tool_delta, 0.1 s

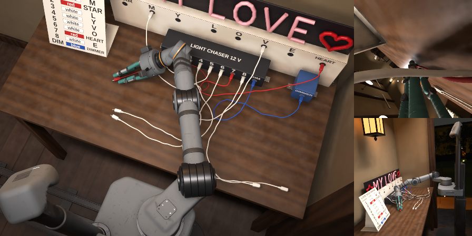R -251 1499 767, -85 53 -7, 53 85 5, 26. Base. Camera 1522, -1 93 36, 100 1 0

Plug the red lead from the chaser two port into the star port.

R500501501500500500483 B500500500
